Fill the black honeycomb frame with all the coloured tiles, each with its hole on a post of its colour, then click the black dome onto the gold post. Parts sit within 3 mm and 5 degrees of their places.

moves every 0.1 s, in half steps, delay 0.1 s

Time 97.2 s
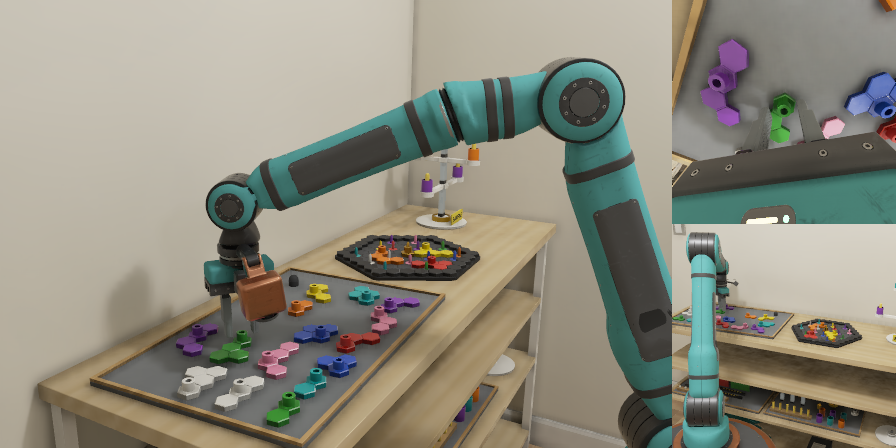C515 R464619511500600500592500538035

R502508499
hold
hold
R503496501500500500464
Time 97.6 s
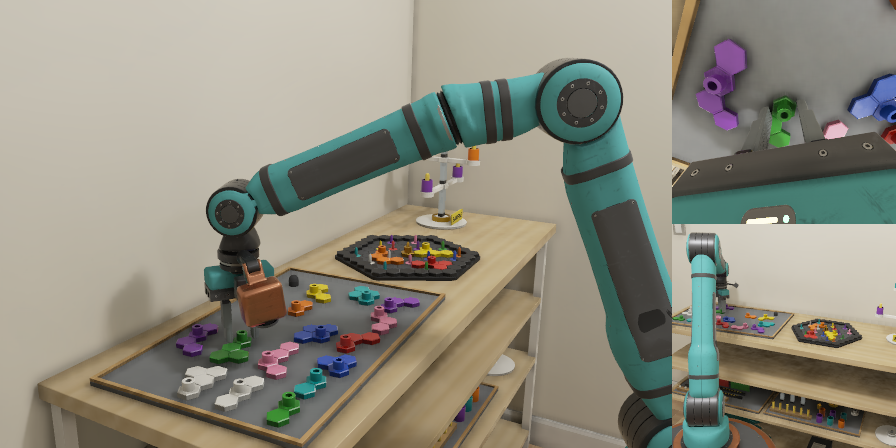C515 R464620511500600500592500538035

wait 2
R502498499
hold
R502490499
R500480500
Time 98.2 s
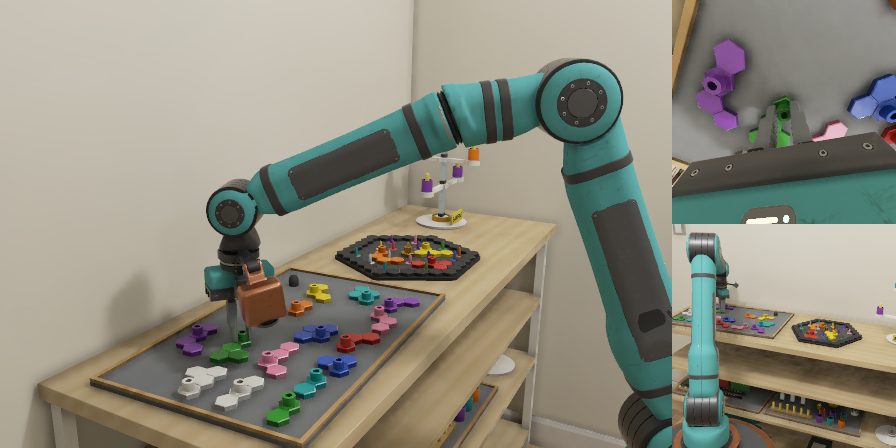C515 R464620511500600500592500538017

R502464499
R503452501
R503446501
R501452502
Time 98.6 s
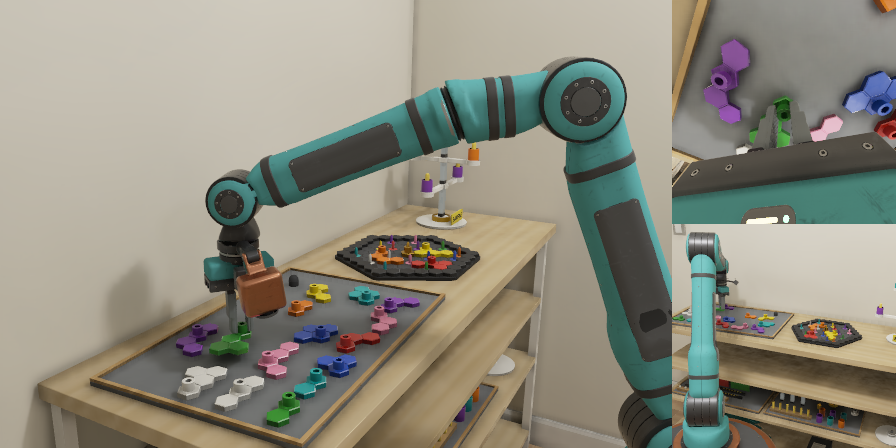C515 R464615511500600500592500538017

R500470500
hold
hold
hold
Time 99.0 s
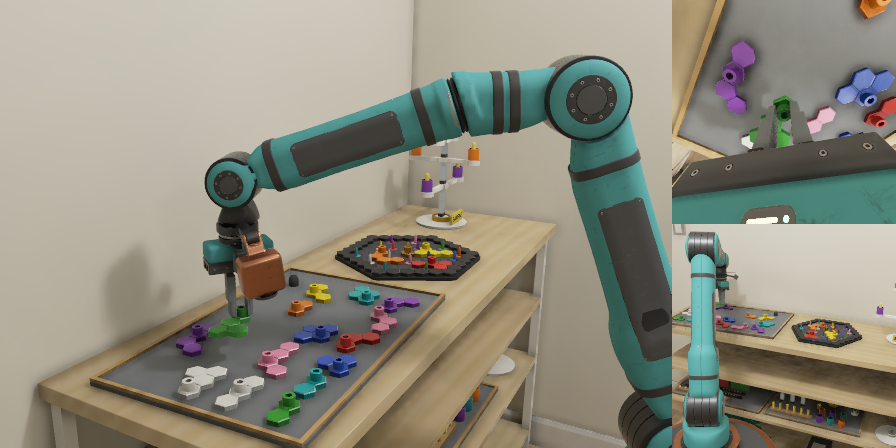C515 R464609511500600500592500538017

R512490512
R524484529498500501500
R545478554498502501500
R561480576500506500500
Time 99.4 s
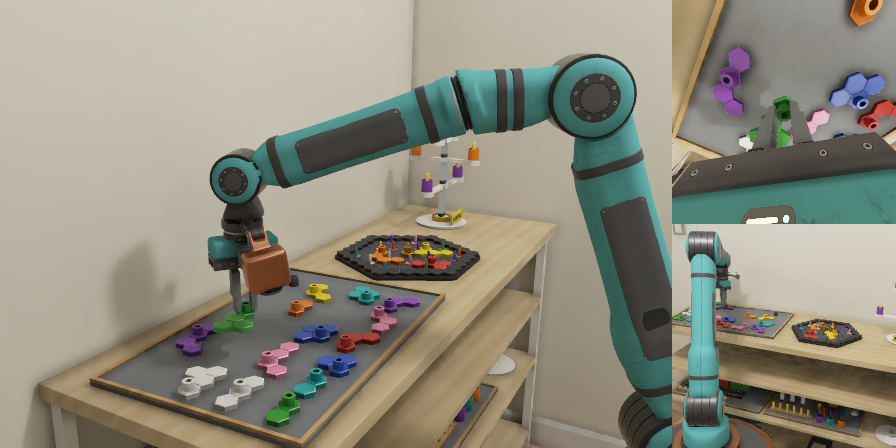C515 R467607515500600500592500538017

R572482591500514500500
R576486594500524500500
R572490591500534500500
R567492584502540499500
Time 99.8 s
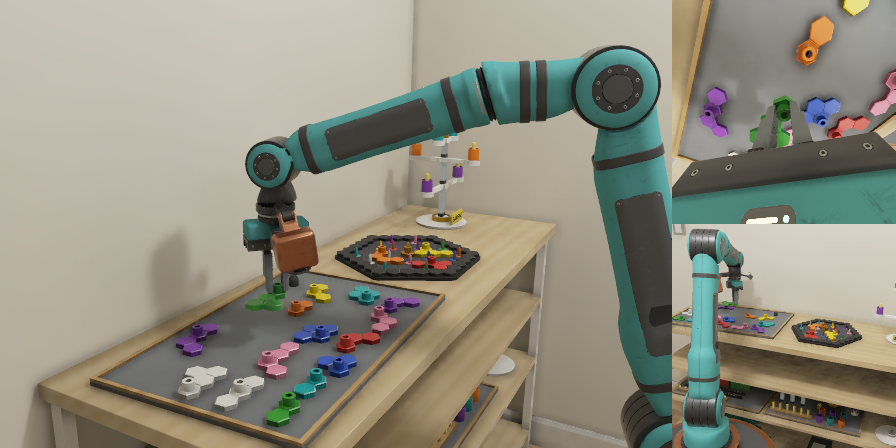C515 R480605531500600499596501528017

R561494576502542499500
R559492570502542499500
R558494568502542499500
R556496569500542500500
